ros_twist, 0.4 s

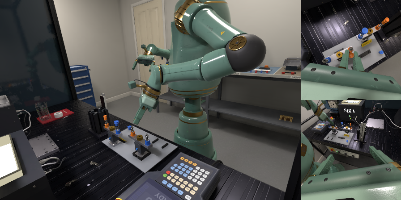R 321 -109 295, 23 82 -53, 97 -19 13, 110. L 269 371 156, 51 12 -85, 22 -98 -1, 14. Base. Camera 109 954 450, 15 -93 -33, -99 -13 -8

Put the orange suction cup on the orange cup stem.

right_twist: {linear: {x: 0.000, y: 0.000, z: 0.000}, angular: {x: 0.00, y: 0.00, z: 0.00}}
right_gripper: {position: 0.110}
left_twist: {linear: {x: 0.017, y: 0.006, z: 0.000}, angular: {x: 0.00, y: 0.00, z: 0.00}}
left_gripper: {position: 0.000}
cmd_vel: {linear: {x: 0.000, y: 0.000}, angular: {z: 0.000}}
